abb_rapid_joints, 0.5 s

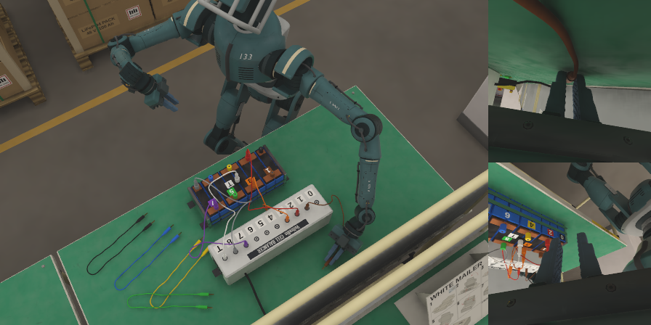R joints 80 35 -56 103 116 -101 -50, 376 -74 284, -30 44 -85, -82 -57 0, 20. L joints 96 84 -147 63 33 31 -118, 440 660 15, 82 -7 -57, 9 100 0, 10. Torso joints 370. Base. Camera 938 740 1617, -35 -31 -88, -61 79 -4
T_ROB_R: MoveAbsJ [80.5,34.9,-55.7,102.9,116.0,-100.8,-49.8], vmax, fine, tool0;
T_ROB_R: g_MoveTo 20.4;
T_ROB_L: MoveAbsJ [96.0,84.1,-147.2,62.8,33.0,31.1,-118.1], vmax, fine, tool0;
T_ROB_L: g_MoveTo 10.4;
Set_torso [370.2];
Set_base [0.0,0.0,0.0];

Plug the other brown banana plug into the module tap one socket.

T_ROB_R: MoveAbsJ [80.5,34.8,-55.8,102.8,116.0,-100.8,-49.8], vmax, fine, tool0;
T_ROB_L: MoveAbsJ [95.7,83.9,-147.3,62.7,33.3,31.1,-118.1], vmax, fine, tool0;
T_ROB_L: g_MoveTo 0.4;
Set_base [0.1,0.0,0.0];
